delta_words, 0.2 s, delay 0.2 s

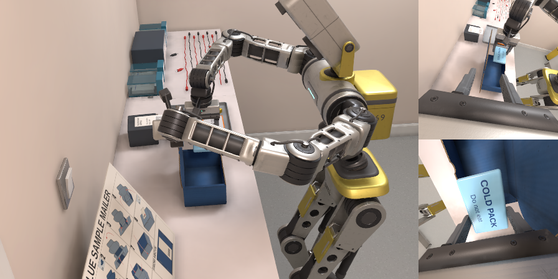R -52 815 1371, 0 100 1, -100 1 -5, 75. L -111 639 1096, -5 57 82, 100 0 6, 52. Base. Camera 1823, -2 52 85, 100 4 0

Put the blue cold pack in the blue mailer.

R left 7 down 19 near 82 tipaway 0 close 2 L right 0 B500500500
